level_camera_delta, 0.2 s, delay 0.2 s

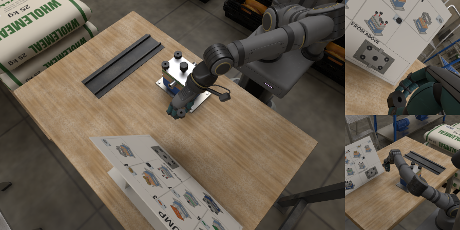R 13 632 319, 0 100 0, -91 0 -41, 22, tips 12 23 104, 20 58 105, 6 57 105. Base. Camera 1603, -2 90 44, 100 2 0

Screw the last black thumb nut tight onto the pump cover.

R511471521500462500485t501508498i499495499m500496499
